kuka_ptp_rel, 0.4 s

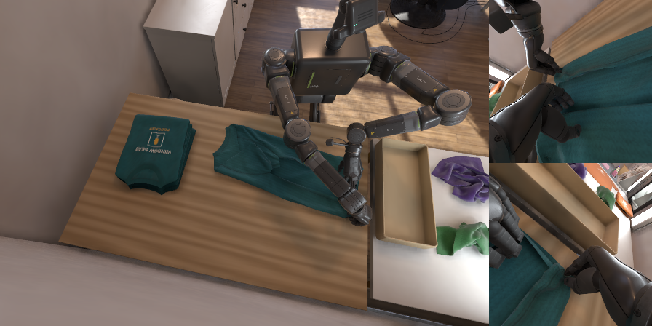R joints 91 -9 -88 29 105 -65 -47, 620 91 20, -2 -14 -99, 19 97 -14, 0, tips 14 40 124, 22 51 126, 3 49 127, -13 47 121, -27 49 109. L joints 114 26 -122 123 51 -71 112, 455 78 21, 0 0 -100, -100 -6 0, 43, tips 15 -18 124, 21 -76 126, 4 -76 125, -12 -76 121, -27 -78 109. Torso joints 210. Base. Camera 842 -348 1070, -40 0 -92, 2 100 -1

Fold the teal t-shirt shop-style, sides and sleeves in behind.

L: PTP_REL {A1 -0.08, A2 0.14, A3 0.07, A4 0.99, A5 -0.30, A6 -0.65, A7 0.67}
L: GRIP(27.8)
L: SET_thumb({thumb_x 0.1, thumb_y -4.8, thumb_z 0.0})
L: SET_index({index_x 0.0, index_y 7.3, index_z 0.0})
L: SET_middle({middle_x 0.0, middle_y 7.0, middle_z 0.0})
L: SET_ring({ring_x 0.0, ring_y 7.0, ring_z 0.0})
L: SET_little({little_x 0.0, little_y 6.3, little_z 0.0})
